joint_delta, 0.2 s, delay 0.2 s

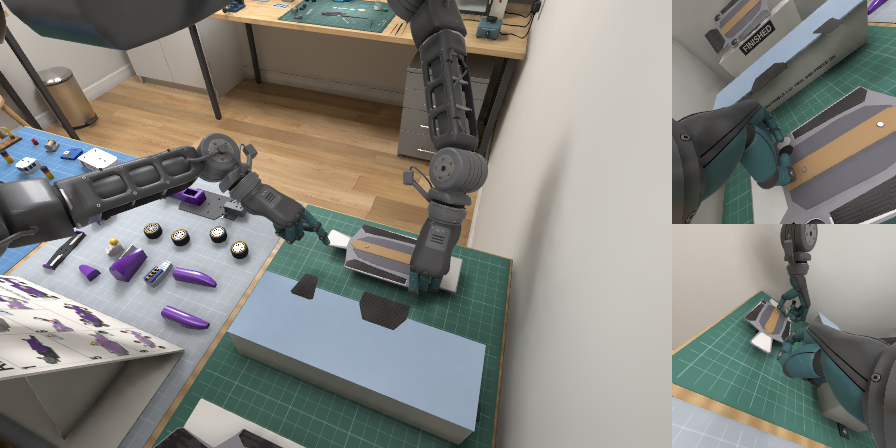R joints -25 27 -61 115 -59 -69 85, 200 -56 901, 19 -1 -98, 98 -7 19, 0, tips 33 78 95, 29 110 121, 6 40 64, -10 38 58. L joints 61 14 -109 67 103 -28 -52, 456 -48 878, 1 2 -100, 0 100 2, 11, tips 17 -28 106, 18 -65 108, 6 -43 74, -10 -40 66. Torso joints 730. Base. Camera 468 -461 1470, -27 62 -74, 92 38 -2

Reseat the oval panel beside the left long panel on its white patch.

Rt500500500i500500500m500500500r500500500 L504500498505497500508501t500500500i500500500m500500499r500500500 B500500500
